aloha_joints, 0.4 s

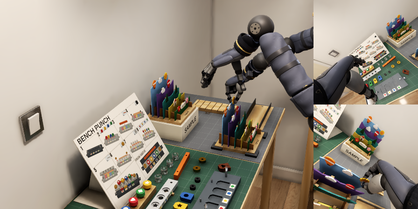R joints 59 18 -81 107 23 -93 83, 504 8 166, 3 0 -100, 100 -4 3, 0, tips 15 36 124, 16 55 126, 7 45 63, -10 43 56, -22 41 51. L joints 3 73 39 118 79 -100 17, 404 459 431, 0 0 -100, -100 0 0, 96, tips 15 12 123, 21 -106 124, 4 -106 125, -13 -107 122, -28 -104 102. Torso joints 812. Base. Camera 50 1599 929, 42 -80 -43, -89 -45 -4
[0.058, 1.270, 0.675, 2.061, 1.379, -1.744, 0.295, 1.00, 0.015, 0.012, 0.123, 0.021, -0.106, 0.124, 0.004, -0.106, 0.125, -0.013, -0.107, 0.122, -0.028, -0.104, 0.102, 1.034, 0.316, -1.418, 1.862, 0.395, -1.627, 1.457, 0.00, 0.015, 0.036, 0.124, 0.016, 0.055, 0.126, 0.007, 0.045, 0.063, -0.010, 0.043, 0.056, -0.022, 0.041, 0.051, 0.812, 0.000, 0.000, 0.000]

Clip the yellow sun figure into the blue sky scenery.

[0.060, 1.275, 0.670, 2.056, 1.382, -1.740, 0.295, 1.00, 0.015, 0.012, 0.123, 0.021, -0.106, 0.124, 0.004, -0.106, 0.125, -0.013, -0.107, 0.122, -0.028, -0.104, 0.102, 1.029, 0.314, -1.448, 1.840, 0.383, -1.597, 1.475, 0.00, 0.018, 0.051, 0.119, 0.019, 0.040, 0.119, 0.007, 0.045, 0.063, -0.010, 0.042, 0.056, -0.021, 0.040, 0.052, 0.811, 0.000, 0.000, 0.000]
